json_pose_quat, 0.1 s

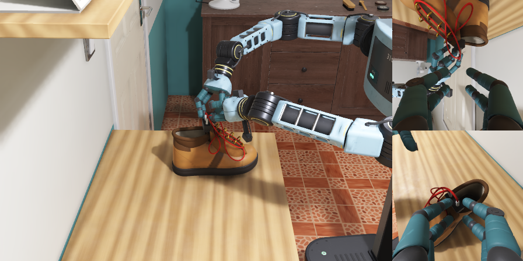R 640 -39 177, 38 55 -74, 83 -56 0, 17, tips 18 -17 131, 19 17 131, -19 16 131, -19 -16 131. L 615 60 257, 35 -84 -41, 92 38 0, 30, tips 18 23 131, 19 -23 131, -19 -23 131, -19 23 131. Base. Camera 798 1208 875, -8 -85 -51, -100 10 0
{"right": {"position": [0.640, -0.039, 0.177], "rotation": [0.168, -0.826, -0.436, -0.316], "gripper": 0.017, "thumb": [0.018, -0.017, 0.131], "index": [0.019, 0.017, 0.131], "middle": [-0.019, 0.016, 0.131], "ring": [-0.019, -0.016, 0.131]}, "left": {"position": [0.615, 0.060, 0.257], "rotation": [0.453, 0.466, 0.697, -0.303], "gripper": 0.030, "thumb": [0.018, 0.023, 0.131], "index": [0.019, -0.023, 0.131], "middle": [-0.019, -0.023, 0.131], "ring": [-0.019, 0.023, 0.131]}, "base": [0.000, 0.000, 0.000]}

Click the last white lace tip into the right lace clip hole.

{"right": {"position": [0.638, -0.043, 0.183], "gripper": 0.020, "thumb": [0.019, -0.018, 0.131], "index": [0.019, 0.018, 0.131], "middle": [-0.019, 0.018, 0.131], "ring": [-0.019, -0.018, 0.131]}, "left": {"position": [0.607, 0.078, 0.282], "rotation": [0.452, 0.466, 0.697, -0.303], "gripper": 0.029}}
